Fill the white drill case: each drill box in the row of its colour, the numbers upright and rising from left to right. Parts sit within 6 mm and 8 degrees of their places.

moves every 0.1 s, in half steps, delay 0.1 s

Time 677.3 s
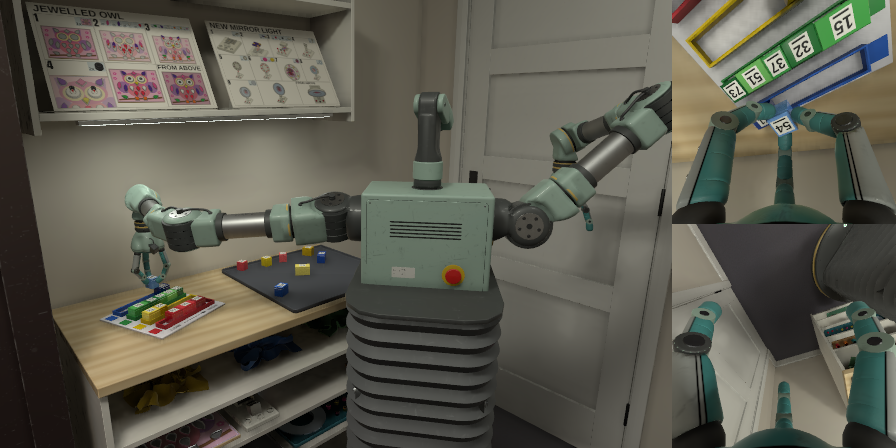C515 R654588573500600500402500520142t500418647i571541647m429541647e671507508 L360628584500600500453499412025t500518644i519492646m480490645e406576530

hold
L503508500502498497500
L502522501504498495500
L502532501
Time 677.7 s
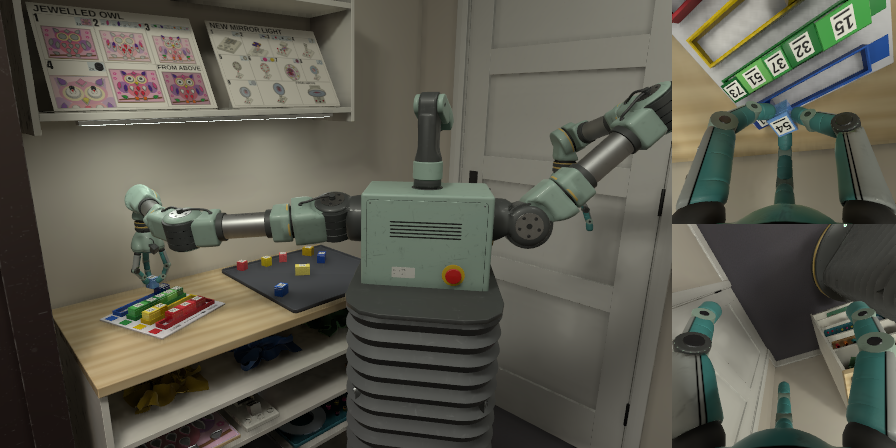C515 R654588573500600500402500520142t500418647i571541647m429541647e671507508 L360629584500600500454500411024t500518644i519491645m480490645e406576530

L503534502
L503532502
L504530501
L503524500
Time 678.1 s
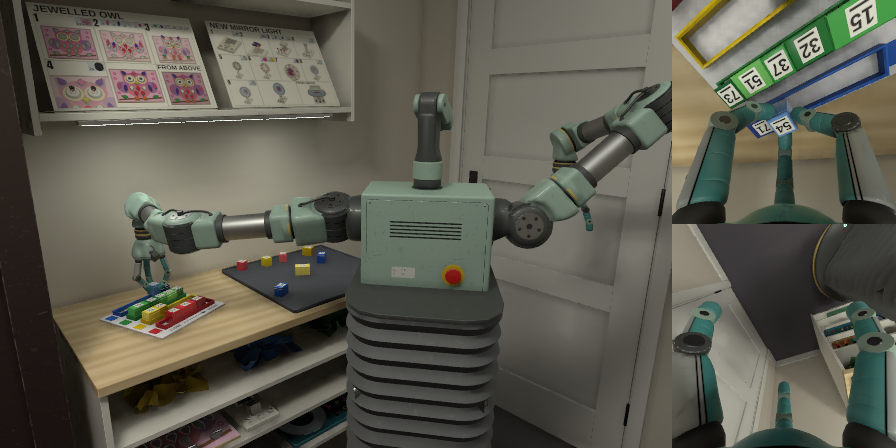C515 R654588573500600500402500520142t500418647i571541647m429541647e671507508 L361635584502600501454502411024t500518644i519491645m480490645e406579531

L503518500
Li489501496
L501504498
L502500497t500499500
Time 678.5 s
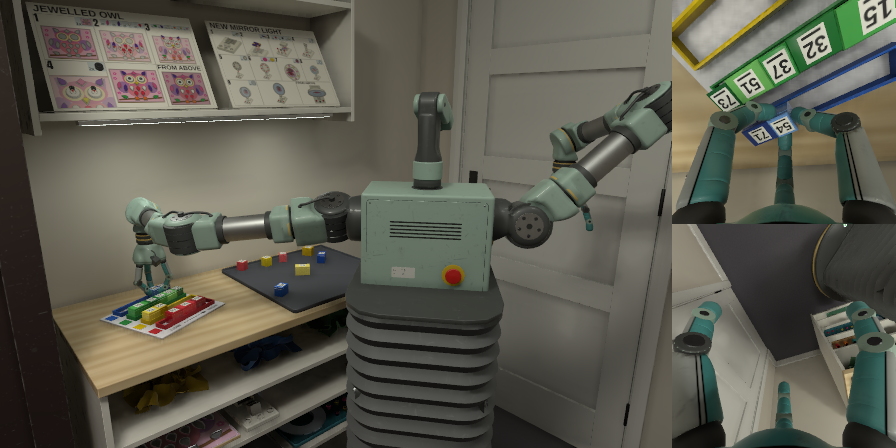C515 R654588573500600500402500520142t500418647i571541647m429541647e671507508 L361638585502600501454502411024t500518644i519491645m480490645e406579531

hold
hold
Lt500498499
hold
hold
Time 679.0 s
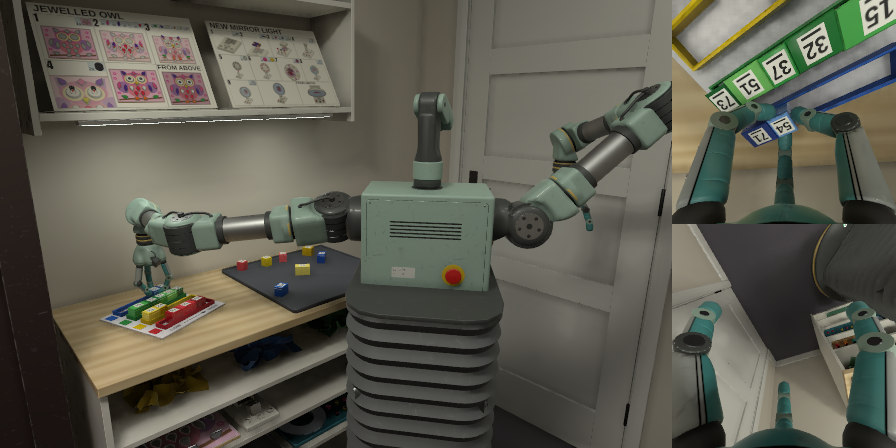C515 R654588573500600500402500520142t500418647i571541647m429541647e671507508 L361638585502600501454502411025t500518644i519491645m480490645e406580531

Lt500499500i495501498m506501498
L501494498t500501500i500501500m501500500
Lt500502500i501499500m499499500
L501490498t500503500i502498500m498499500
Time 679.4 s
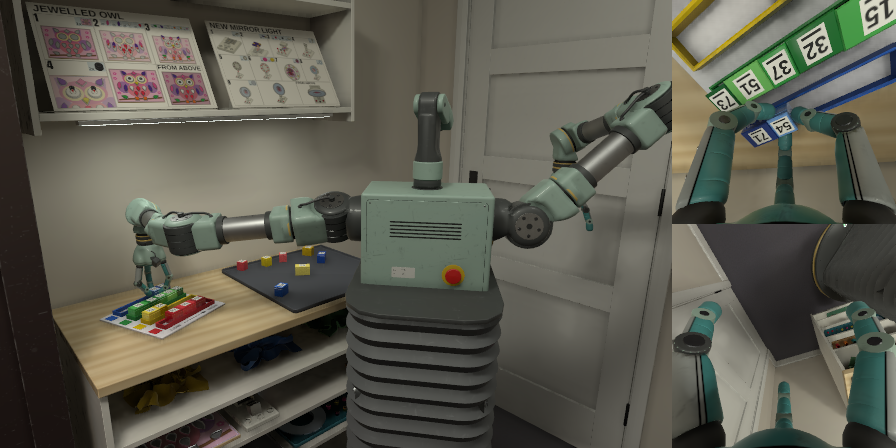C515 R654588573500600500402500520142t500418647i571541647m429541647e671507508 L361638585502600501454502411026t500518645i520491645m479490646e406580531

L501474498t500504500i502498500m497498500
L506454502t500501500i500500499m500500499
L523442525t500507501i504497500m496497500
L547440556t500508502i505496501m497497501
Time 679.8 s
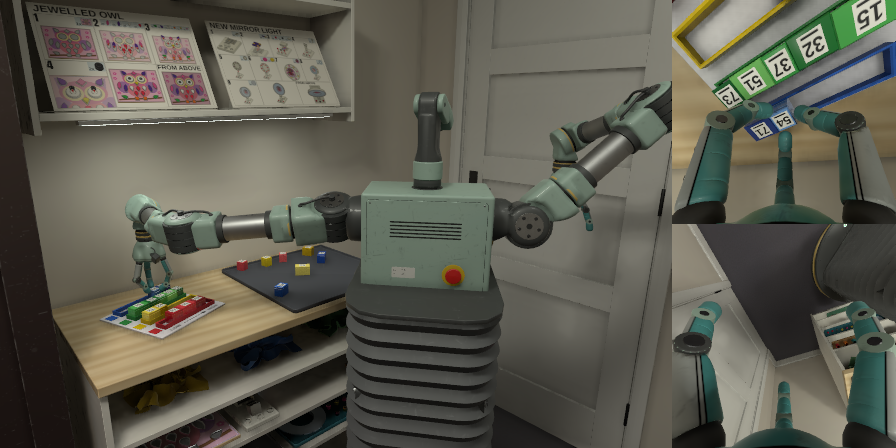C515 R654588573500600500402500520142t500418647i571541647m429541647e671507508 L361633585502600501454502411032t500522645i522490645m477489645e406578531

L577452594
L599464624500498500500t500504501i503497501m498498501
L614476640t500502500
L620484650500498500500m499499500
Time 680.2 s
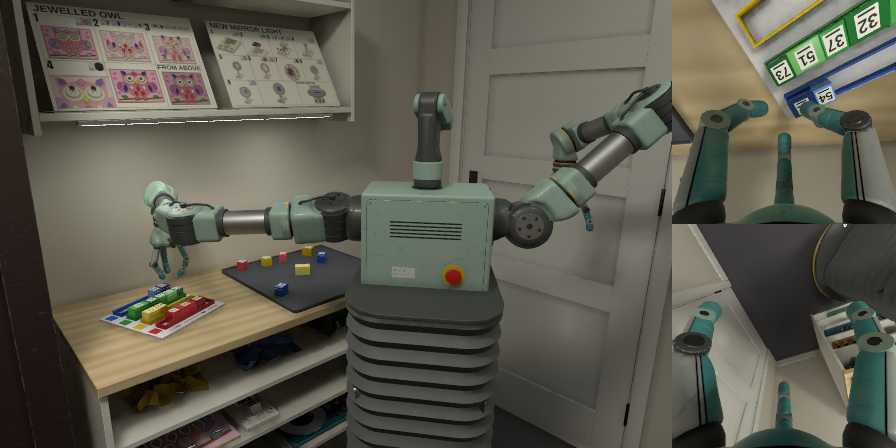C515 R654588573500600500402500520142t500418647i571541647m429541647e671507508 L372628599501600501455502411043t500530646i526486646m474486646e406575536

L624490650t500501500
L624494650499498502500m500499500
L624500650i500499500e545456632
L624504648e554458637
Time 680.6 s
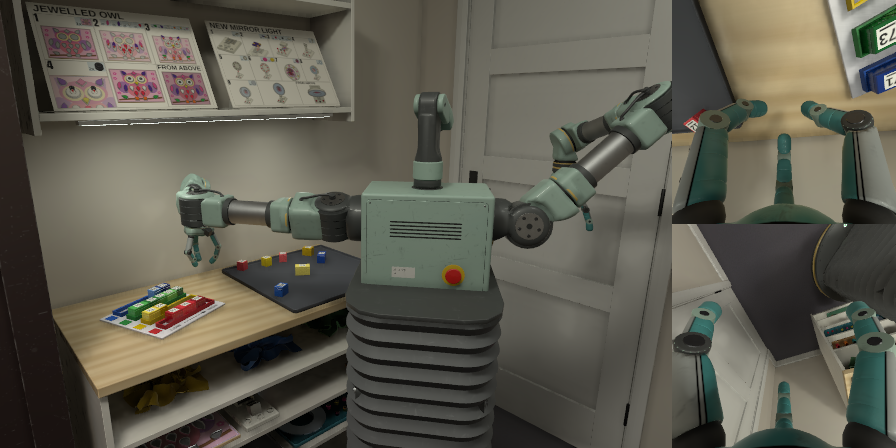C515 R654588573500600500402500520142t500418647i571541647m429541647e671507508 L393626626501600500456500410045t500531646i527485646m473485646e410567557

L615508636e560468629
L603512619502498501500e563476616
L581516595e557490594
L558516569
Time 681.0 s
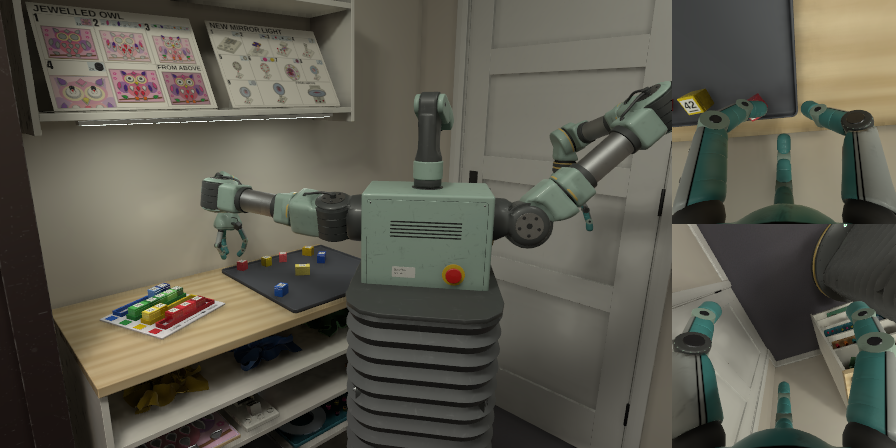C515 R654588573500600500402500520142t500418647i571541647m429541647e671507508 L408628644500600500456500410045t500531646i526484646m473485646e417563572

L534514544
L519510525
hold
L505502504
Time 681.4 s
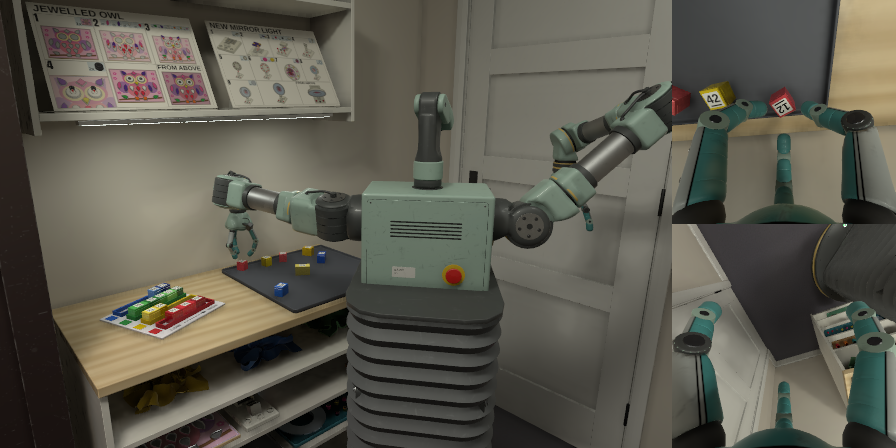C515 R654588573500600500402500520142t500418647i571541647m429541647e671507508 L414631651500600500457500410045t500531646i526484646m473485646e423563581

hold
hold
hold
L500502490500496500500
L501510483500492500500
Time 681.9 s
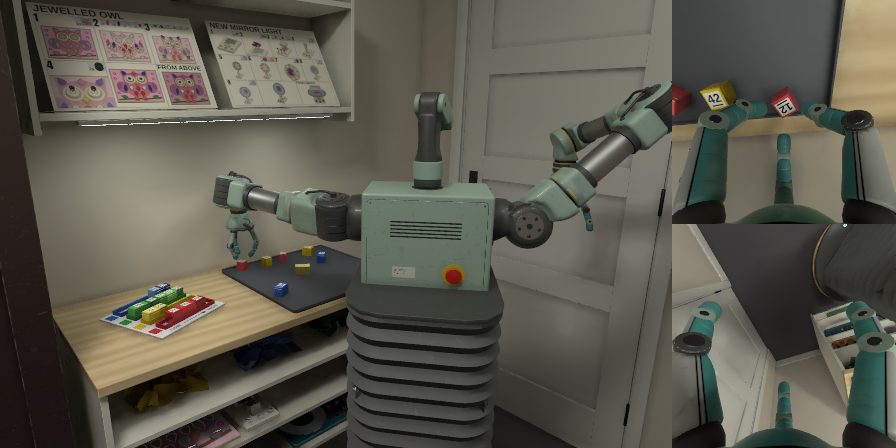C515 R654588573500600500402500520142t500418647i571541647m429541647e671507508 L414632652500600500457500410045t500531646i526484646m473485646e424563582

L501518483
L501522486
L500526493
L501528496t500496500i497502500m503502500
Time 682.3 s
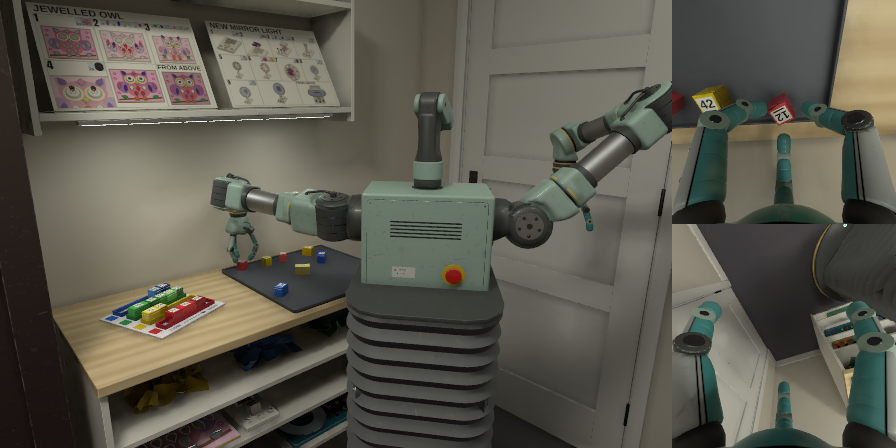C515 R654588573500600500402500520142t500418647i571541647m429541647e671507508 L414635650500600500460500408045t500531646i526484646m473485646e423564580

L501524498t500489500i490506500m510506500
L501516498t500489500m510506500
L502508497t500488500i490506500m510506500
L502502497t500500499i499501499m502501499
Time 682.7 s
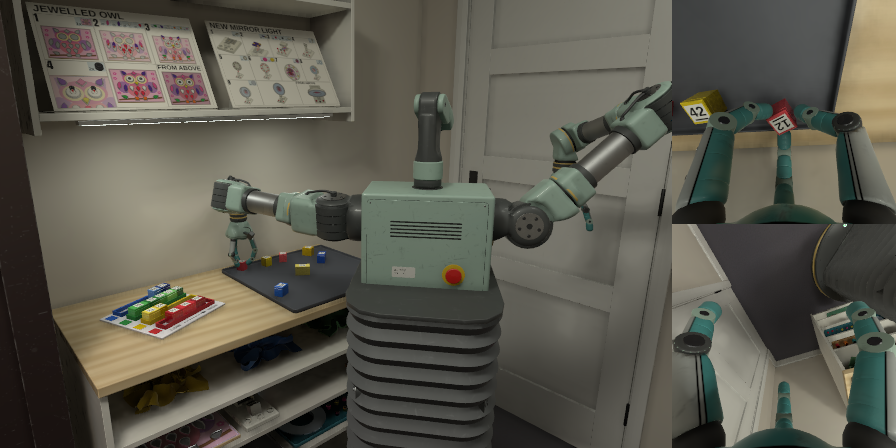C515 R654588573500600500402500520142t500418647i571541647m429541647e671507508 L414638650500600500460500409027t500519646i520489647m480490647e423566581

Lt500500498i495502496m506502496
Lt500498497i491504494m510504494
Lt500496498i490504495
hold
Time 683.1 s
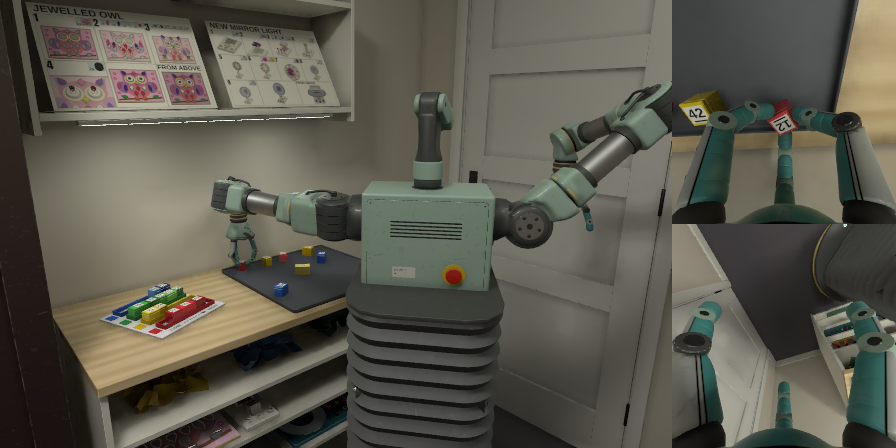C515 R654588573500600500402500520142t500418647i571541647m429541647e671507508 L414639650500600500460500408025t500519645i520491645m481491645e423566581

hold
L500476497
L501454496
L499426489
L495410471
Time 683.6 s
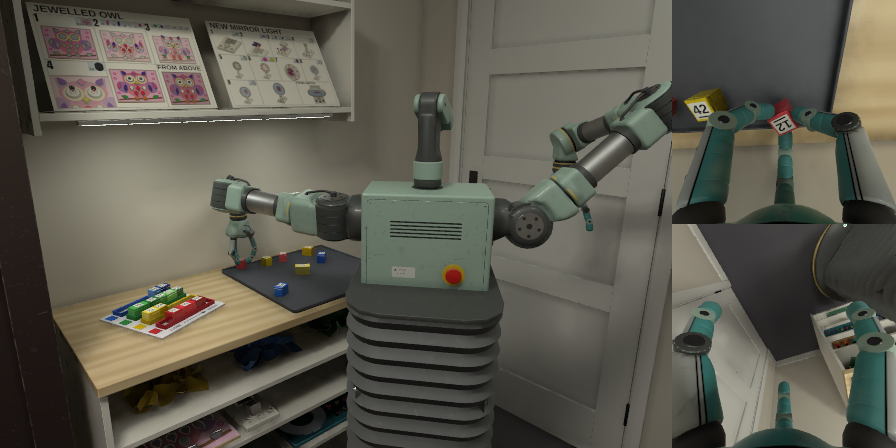C515 R654588573500600500402500520142t500418647i571541647m429541647e671507508 L414634650500600500460500408025t500519645i520491645m481491645e422565580

L482418428
L470438381500502500500
L461462347
L457476329500504500500
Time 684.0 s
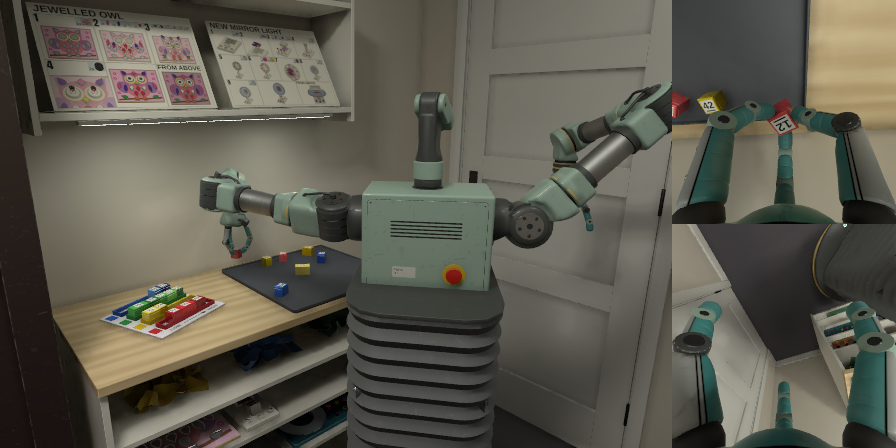C515 R654588573500600500402500520142t500418647i571541647m429541647e671507508 L410624636500600501459500409025t500519645i520491645m481491645e413564565

L457486326500504500500
L456490323498504499500e466578343
L458494324498504499500
L456496323498504499500e491552344
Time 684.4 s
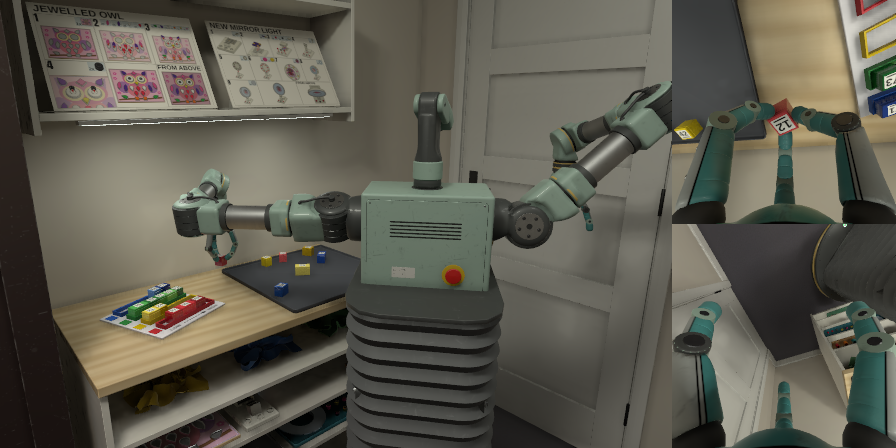C515 R654588573500600500402500520142t500418647i571541647m429541647e671507508 L403622609500600501457501410025t500519645i520491645m481491645e406575539

L456498323497504500500i490502497e500524339
L453498321499504502500
L453498321499504502500
L453498321499504502500
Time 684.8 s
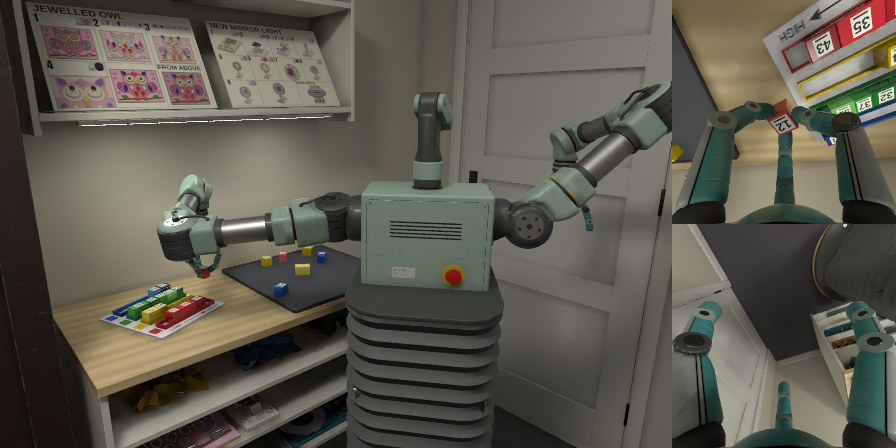C515 R654588573500600500402500520142t500418647i571541647m429541647e671507508 L397623586500600501455501411025t500518645i520491646m481491645e406579520

L454502324497504500500i490503496m510502496e539500354
L454506326497506500500
L460510338
L465512355500504500500
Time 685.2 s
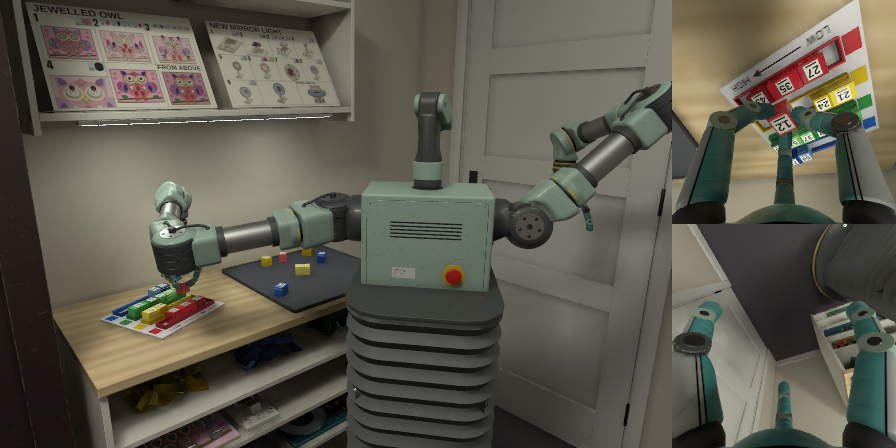C515 R654588573500600500402500520142t500418647i571541647m429541647e671507508 L389623559500600500453501412025t500518645i520491646m481491645e411579496

L473514387
L479514416500502500500
L487512447
L493510470
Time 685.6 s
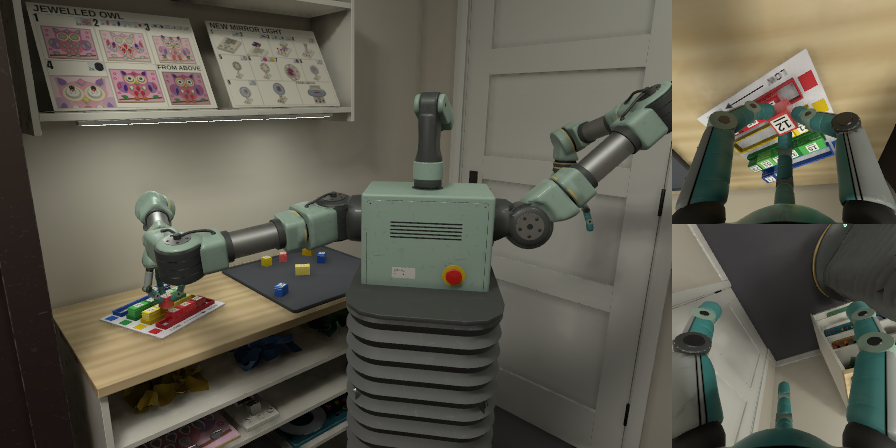C515 R654588573500600500402500520142t500418647i571541647m429541647e671507509 L385626541500600501452501412025t500518645i520491646m481491645e418579482

L497506485
hold
L501500496
hold
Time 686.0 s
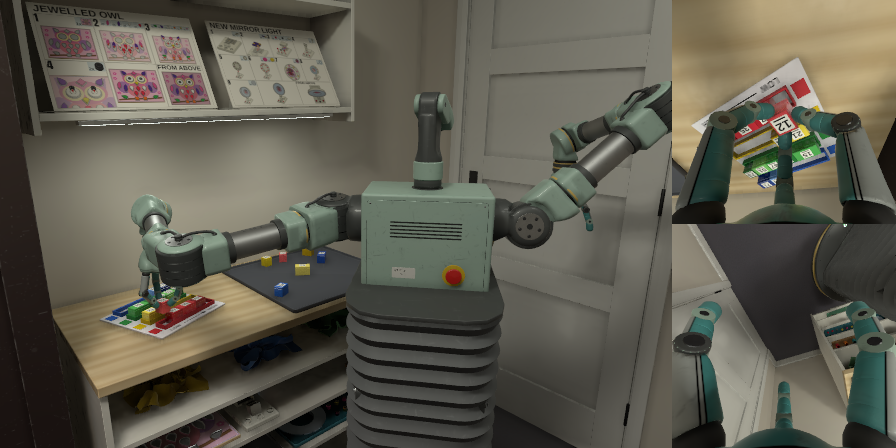C515 R654588573500600500402500520142t500418647i571541647m429541647e671507509 L384627539500600500451501413025t500518645i520491646m481491645e420579479

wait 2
L500512500501500498500
L500528500502500497500i489502496
L500538503e503532502
L502540504e502538507
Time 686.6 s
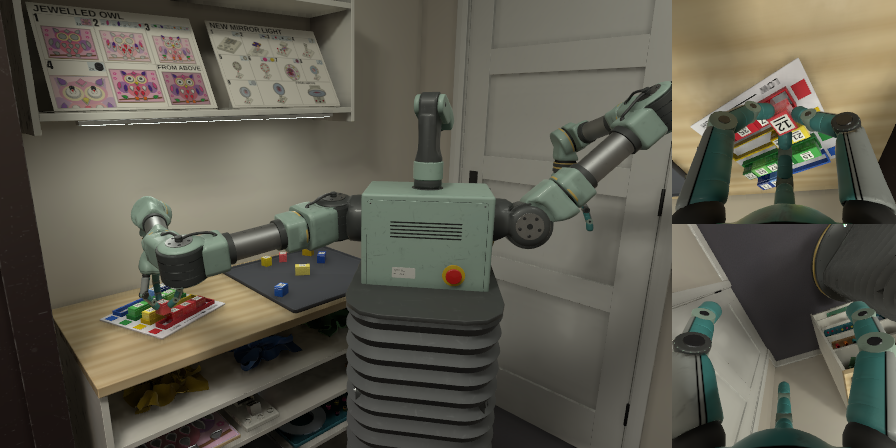C515 R654588573500600500402500520142t500418647i571541647m429541647e671507509 L384630539501600501451501413025t500518645i520490646m481491645e420581479

L503536502e502534507
L503532502e504524501
L503526500e503520502
L501518498e503512500
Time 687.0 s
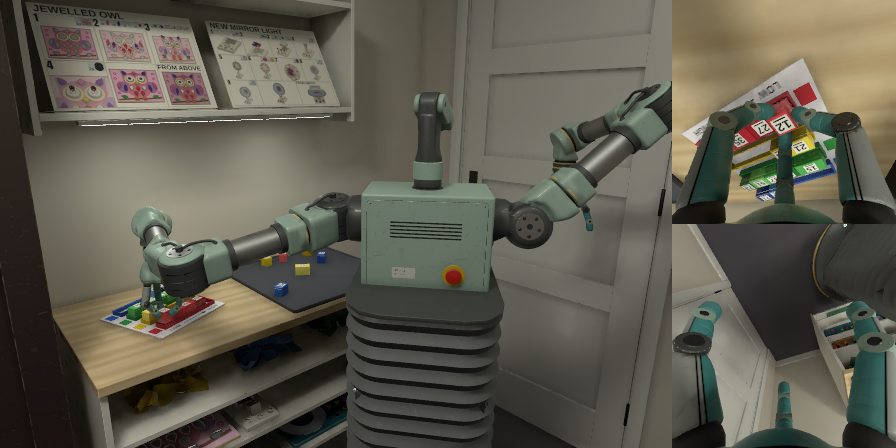C515 R654588573500600500402500520142t500418647i571541647m429541647e671507509 L384635539502600501452502413025t500518645i520490646m481491645e420585480

L501512498
Lm510502497
L501502498
hold
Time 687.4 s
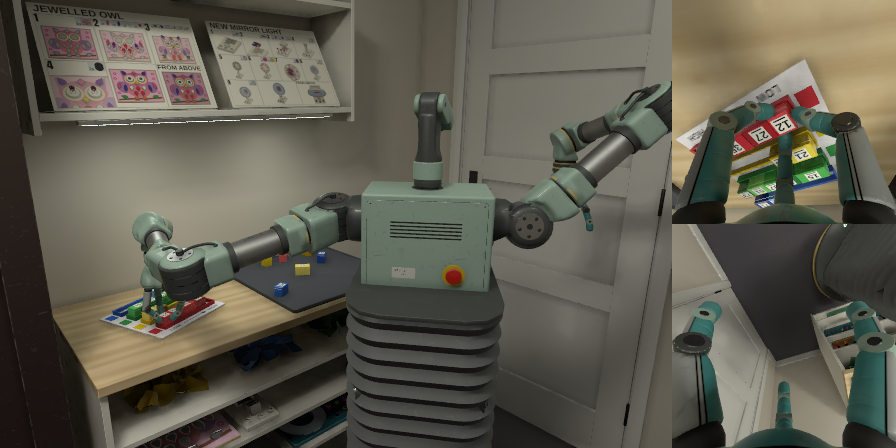C515 R654588573500600500402500520142t500418647i571541647m429541647e671507509 L384638540502600501451502413025t500518645i520490646m481491645e420587480

hold
Lt500499499i495501498m505501498
L501498498t500501500i500500501m501500500
L501496498t500502500i501499500m499499500
L501492498t500503500i502498500m498498500
L501476498t500503500i503498500m497498500
L504458505t500500501i500500499m500500499
L516448532500496500500t500506501i504497500m496497500
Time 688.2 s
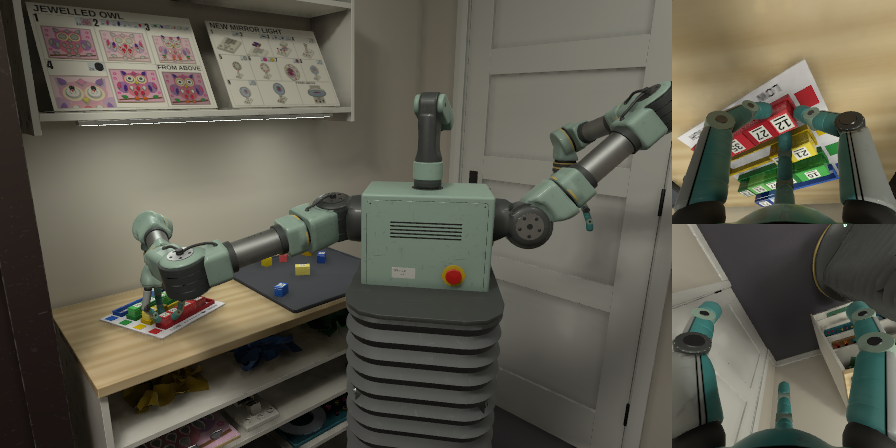C515 R654588573500600500402500520142t500418647i571541647m429541647e671507509 L384636540502600501452502413032t500522645i523489646m477489646e420585480

L533448568500492500500t500508501
L556458611500486500500t500508501i504496501m496496501e461496571
L570468642500482500500e451494601
L580478662500480500500t500502501
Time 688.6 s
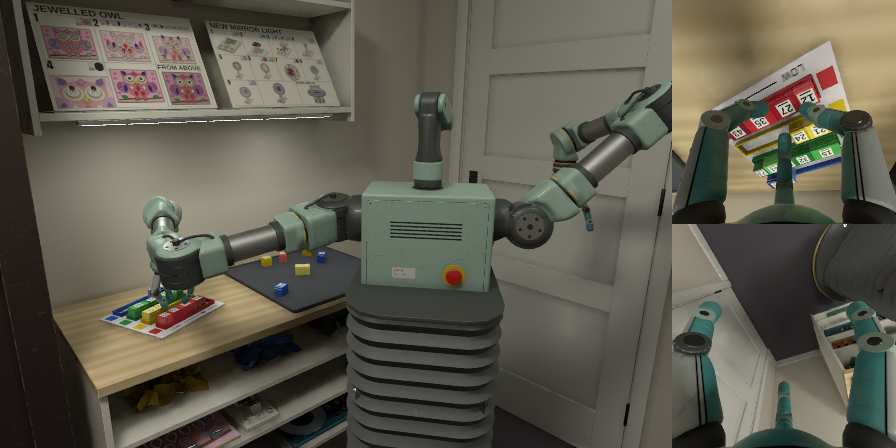C515 R654588573500600500402500520142t500418647i571541647m429541647e671507509 L391629553502600501457502410043t500530646i526485646m474486646e415583489

L586484671500478500500
L588488675500478500500
L588488675500478500500
L588490675500478500500e474488672
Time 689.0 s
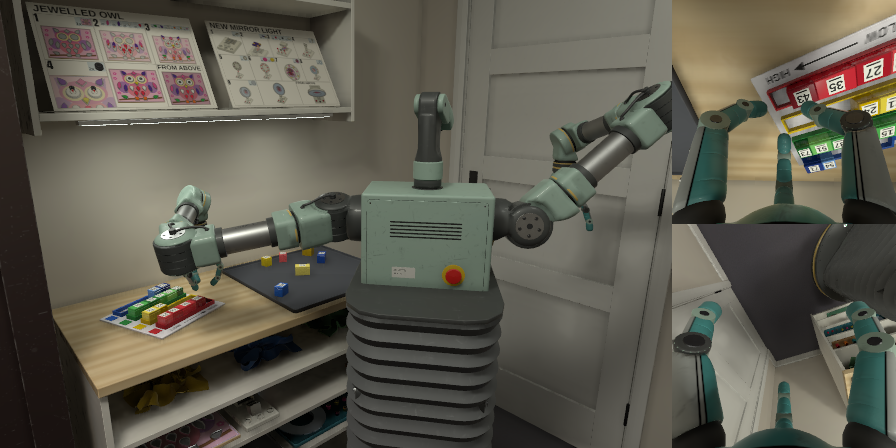C515 R654588573500600500402500520142t500418647i571541647m429541647e671507509 L404627581501600501467501405045t500531647i526485646m474485646e408582511

L587492672500478500500e486478673
L587492672502478501500
L586492674502478501500
L586494674502478501500
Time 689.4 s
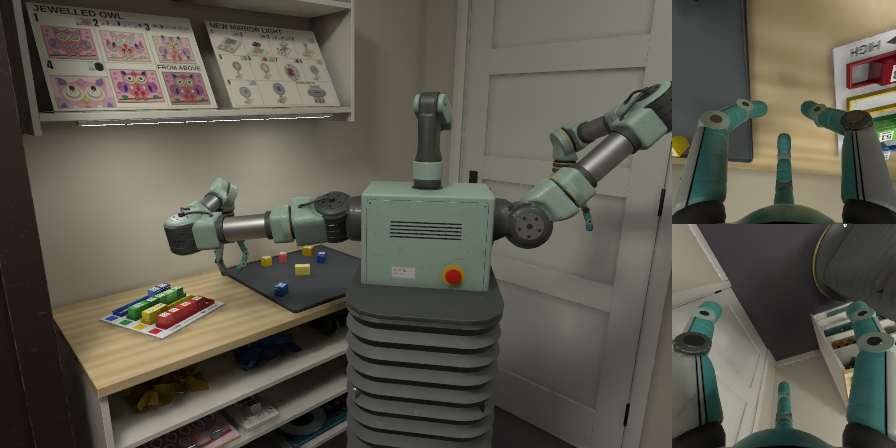C515 R654588573500600500402500520142t500418647i571541647m429541647e671507508 L416627604501600500477500403045t500531647i526485646m474485646e406579532

L586496674502478501500
L586498674502478501500
L588502675503478500500
L588506675503478500500
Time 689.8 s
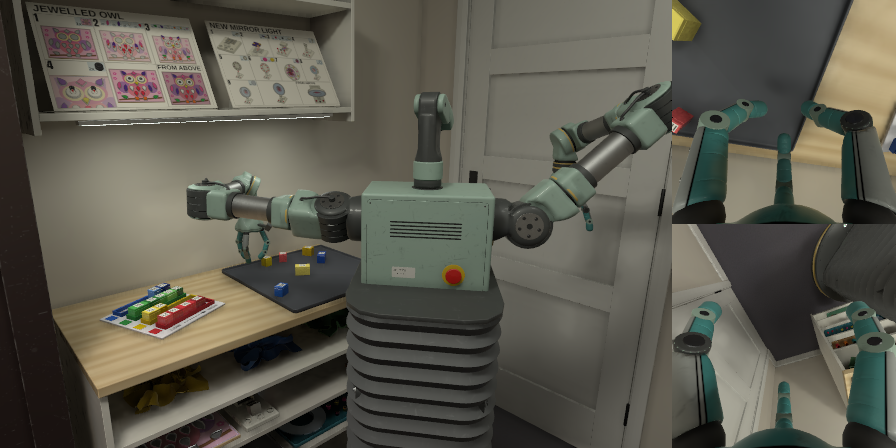C515 R654588573500600500402500520142t500418647i571541647m429541647e671507508 L429626631500600499489499401045t500531647i526485646m474485646e411565560

L589510674501478498500
L584512660501480498500
L576514641503484500500
L559516611503488500500
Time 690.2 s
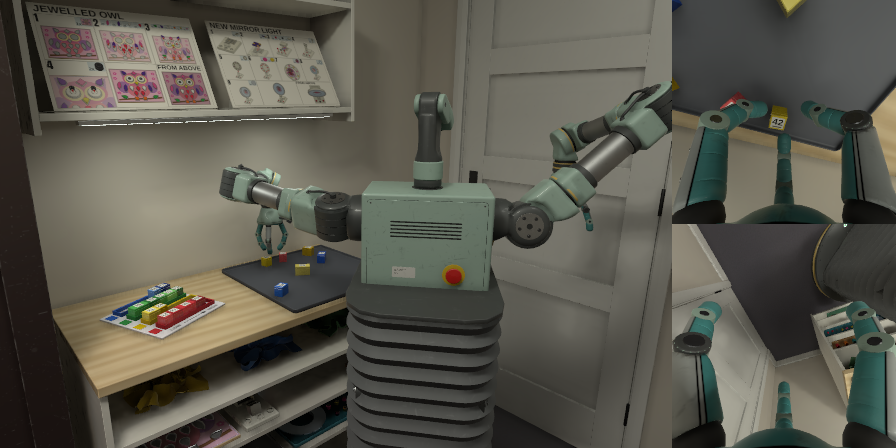C515 R654588573500600500402500520142t500418647i571541647m429541647e671507508 L442628658500600499500499400045t500531647i526485646m474485646e428559586

L544516581503490500500
L527514551
L514510528
L506506512
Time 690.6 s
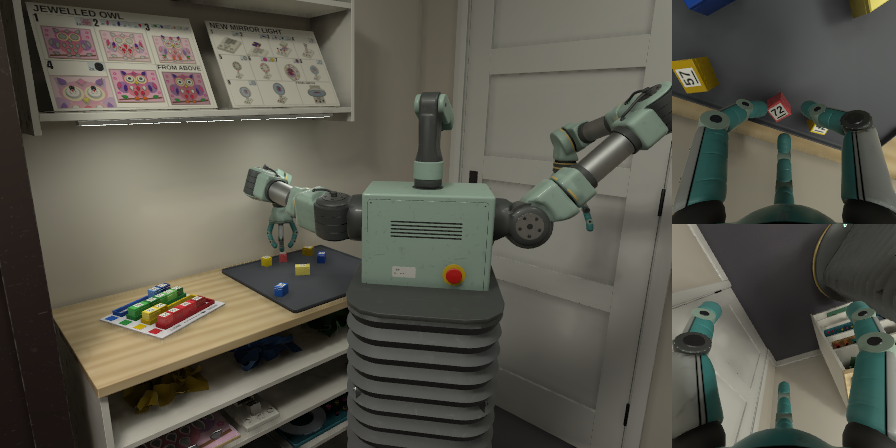C515 R654588573500600500402500520142t500418647i571541647m429541647e671507508 L449631671500600499506499400045t500531647i526485646m474485646e443561600

hold
hold
L501498498
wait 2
L496504495500496500500
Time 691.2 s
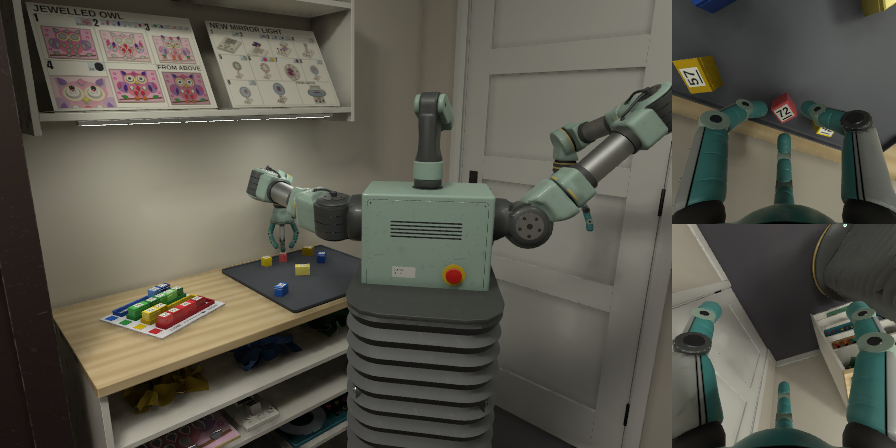C515 R654588573500600500402500520142t500418647i571541647m429541647e671507508 L449631672500600500506500400045t500531647i526485646m474485646e445562602

L493510492500492500500
L493518492
L496522495500494500500
L498526496
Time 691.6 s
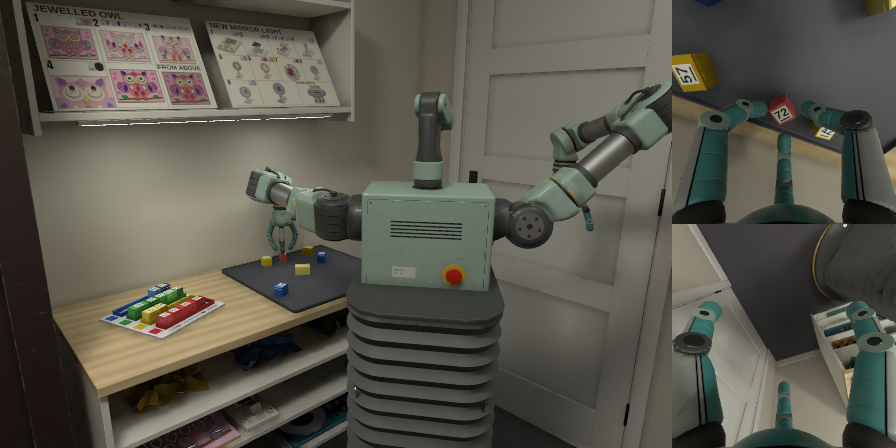C515 R654588573500600500402500520142t500418647i571541647m429541647e671507508 L449633672500600500509500400045t500531647i526485646m474485646e444563602

L500528497t500495500i497502500m503502500
L500524497t500488500i490506500m510505500
L500518497t500488500m510506500
Lt500489500i490506500m510506500
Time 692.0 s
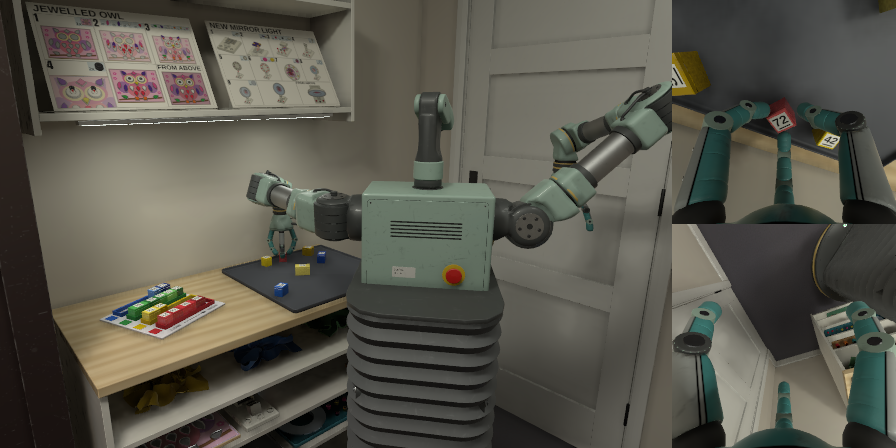C515 R654588573500600500402500520142t500418647i571541647m429541647e671507508 L448638672500600500510500400032t500523647i521488647m478488647e444565602

Li500499500m499499500
Lt500498499i495501498m505501498
Lt500496497i490504495m510504495
Lt500494496i486507494m514507494
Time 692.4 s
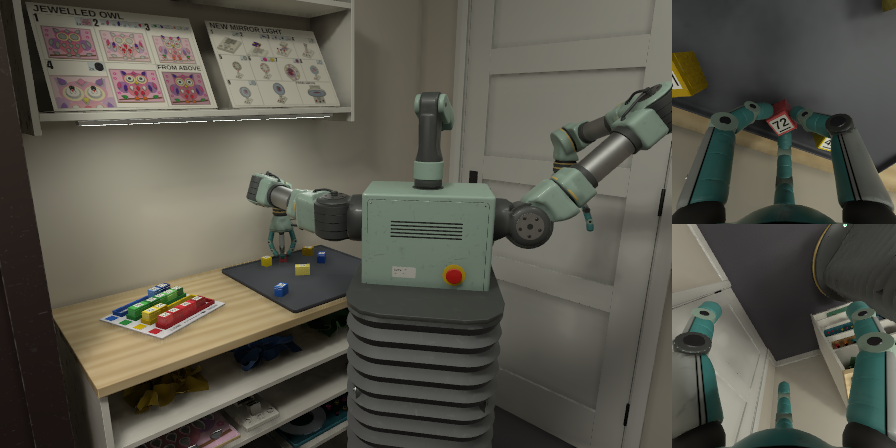C515 R654588573500600500402500520142t500418647i571541647m429541647e671507508 L448639671500600500510500400025t500517646i520489647m480489647e444566602

L501500498i487507494
Li487506495
Li488505495m512505495
L501494496
L501478496
L499454494500502500500
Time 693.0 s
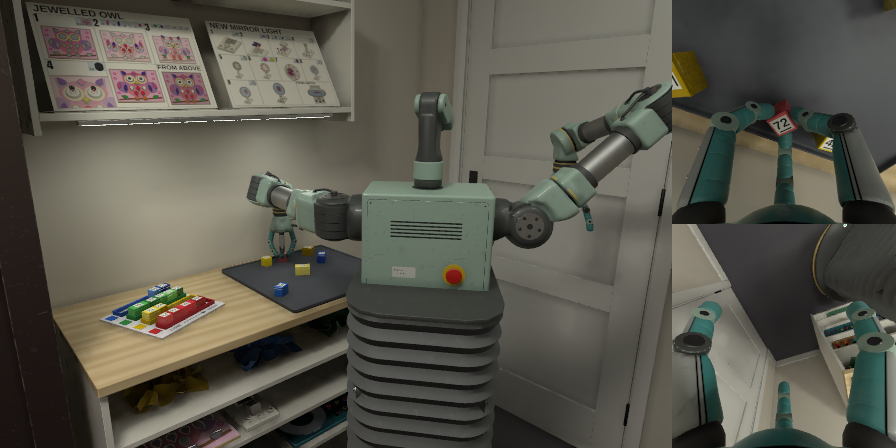C515 R654588573500600500402500520142t500418647i571541647m429541647e671507508 L448639671500600500510500400024t500516646i520490646m480490646e444566602

L495428486502512501500
L489412471500528500500
L472422438500564500500
L459442406500600500500
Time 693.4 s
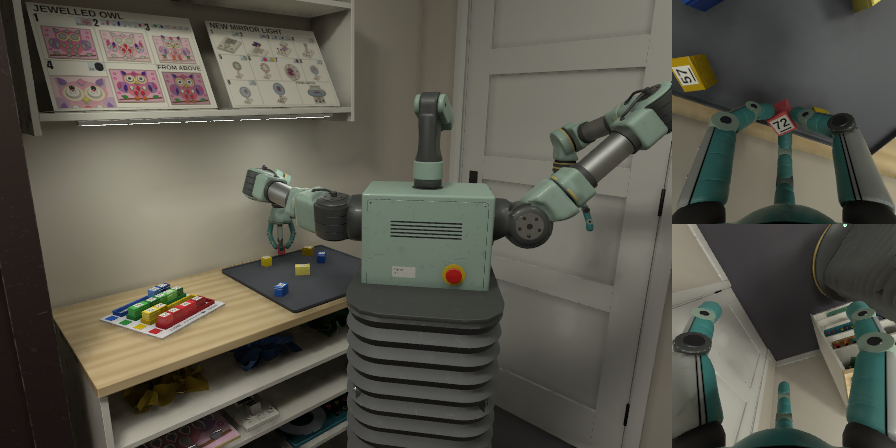C515 R654588573500600500402500520142t500418647i571541647m429541647e671507508 L448629669500600500502500400024t500516646i520490646m480490646e442561600

L445466380500628500500
L440478368500642500500i487504494m513504494
L439486365499648502500
L440490364499650502500
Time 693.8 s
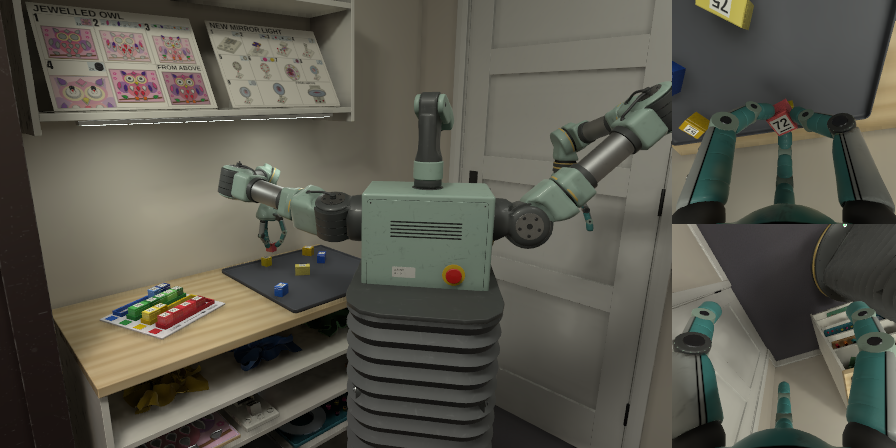C515 R654588573500600500402500520142t500418647i571541647m429541647e671507508 L438623650500600501433501426024t500516646i519490646m481490646e423557580

L442494365499650502500
L442496365499650502500
L441496367499648502500
L442498368497646500500
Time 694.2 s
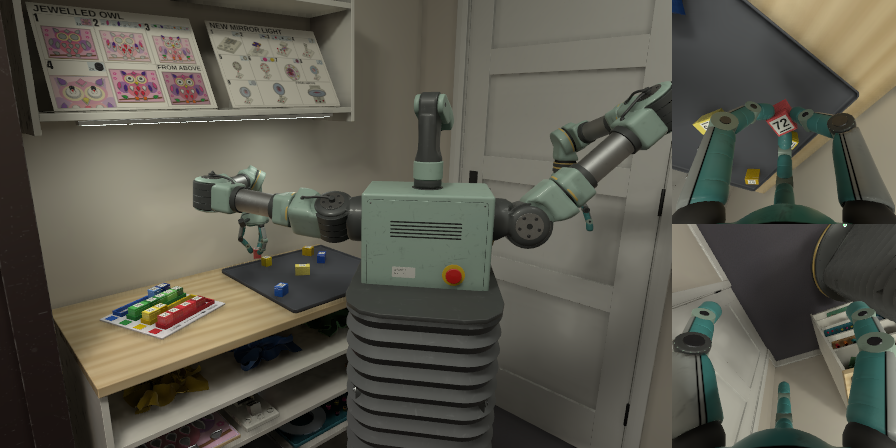C515 R654588573500600500402500520142t500418647i571541647m429541647e671507508 L428622629500600501400500496024t500516646i519490646m481490646e412564560

Re500500503 L444500369497644500500e467568379
L444502372499644502500e472550378
L441502369499644502500e480532371
L438500367500646503500
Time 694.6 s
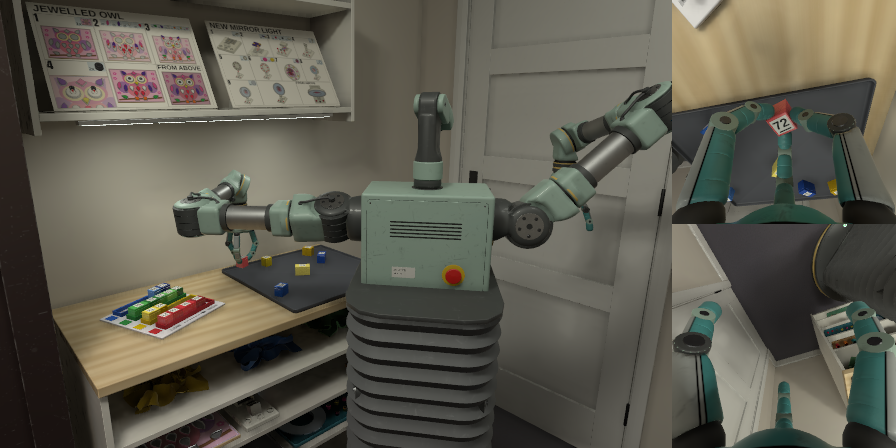C515 R654588573500600500402500520142t500418647i571541647m429541647e671507508 L419623610500600501426500567024t500516646i519490646m481490646e406573540

L438500364499648502500
L438504364499650502500
L442506372499640502500i487504495m513503495e508492375
L449510386499628502500e512488389
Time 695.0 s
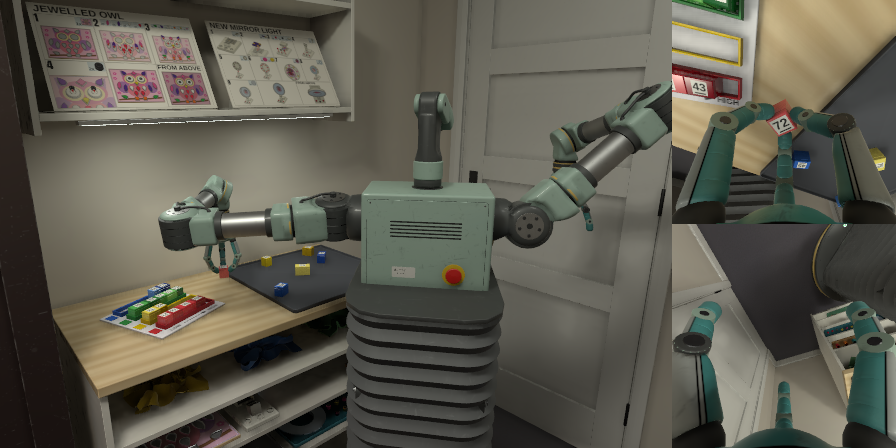C515 R654588573500600500402500520142t500418647i571541647m429541647e671507508 L409624589500600500494500600024t500516646i520490646m481490646e406574519

L459510408502602501500
L469512429500580500500
L480512454500552500500
L489510471500532500500
